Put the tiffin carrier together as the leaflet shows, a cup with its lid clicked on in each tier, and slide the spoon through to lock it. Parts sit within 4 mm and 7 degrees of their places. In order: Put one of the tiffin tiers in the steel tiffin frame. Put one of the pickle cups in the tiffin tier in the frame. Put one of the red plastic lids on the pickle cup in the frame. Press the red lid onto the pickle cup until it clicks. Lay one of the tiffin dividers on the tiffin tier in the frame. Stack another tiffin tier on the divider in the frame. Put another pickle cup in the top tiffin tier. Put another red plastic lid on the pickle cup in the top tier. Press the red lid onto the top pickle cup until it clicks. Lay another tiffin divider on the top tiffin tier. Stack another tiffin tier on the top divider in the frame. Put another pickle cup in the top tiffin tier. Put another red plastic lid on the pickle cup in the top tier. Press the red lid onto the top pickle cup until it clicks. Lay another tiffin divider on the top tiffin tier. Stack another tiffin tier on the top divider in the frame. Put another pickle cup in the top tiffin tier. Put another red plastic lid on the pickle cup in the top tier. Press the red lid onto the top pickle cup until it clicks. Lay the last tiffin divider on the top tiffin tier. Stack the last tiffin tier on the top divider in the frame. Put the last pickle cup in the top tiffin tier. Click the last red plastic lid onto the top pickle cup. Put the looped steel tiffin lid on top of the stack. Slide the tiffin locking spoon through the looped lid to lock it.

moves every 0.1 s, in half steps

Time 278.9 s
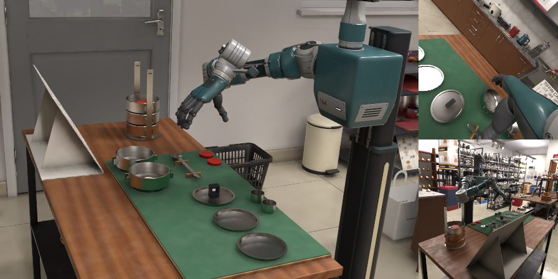C520 R501629630498600499424498436096t515472614i521621615m504621616r488622612l471618591e508614722

R547526403498492501500
R548526404500490500500e485518407
R550526403500490500500e491514406
R549526402498490501500
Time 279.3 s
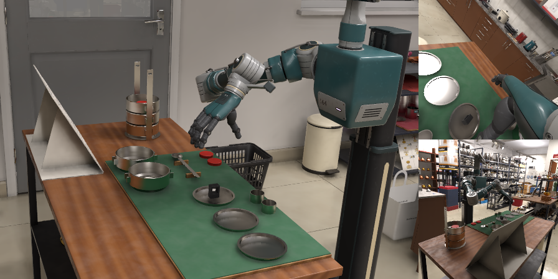C520 R511634610498600499428498431096t515472614i521621615m504621616r488622612l471618591e505618700

R549528402498492501500
R550528403498492501500
R550528403500490500500
R549528402500490500500e518508413
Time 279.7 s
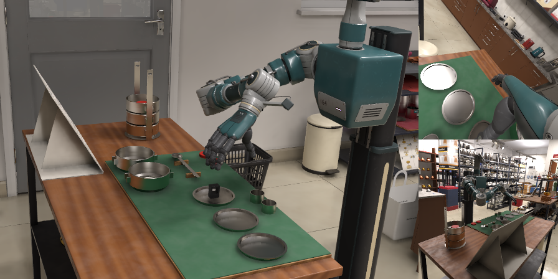C520 R521640589498600498433498426096t515472614i521621615m504621616r488622612l471618591e507622680

R547528403498492501500e522504415
R547526403498492501500
R548526404498490501500
R550528403498490501500e535498421
